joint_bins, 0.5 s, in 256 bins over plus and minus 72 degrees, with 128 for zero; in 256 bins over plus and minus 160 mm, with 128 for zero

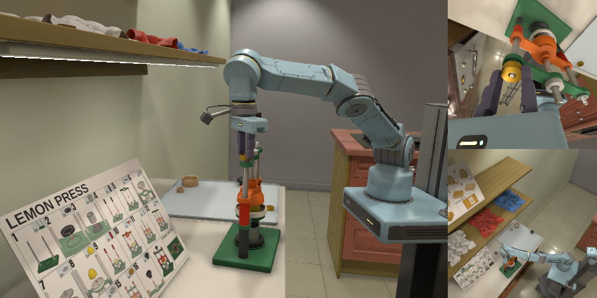R joints -46 58 -58 40 6 120 128, 632 331 301, -1 1 -100, 40 -92 -2, 29. Torso joints 597. Base. Camera 733 1178 495, -6 -97 -22, -100 6 1

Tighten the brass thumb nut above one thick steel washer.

121 130 111 136 139 130 178 84 128 128 128 128
